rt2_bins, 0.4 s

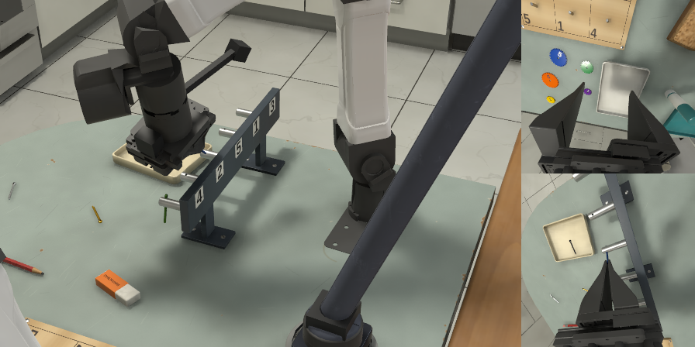R 286 -218 96, 10 -32 -94, -98 11 -14, 2. L 397 294 109, -3 -9 -100, -3 100 -9, 75. Camera -222 607 727, 37 -73 -58, -90 -44 -1

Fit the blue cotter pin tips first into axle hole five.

0 129 118 117 130 127 129 255 128 128 128 128 128 128 0
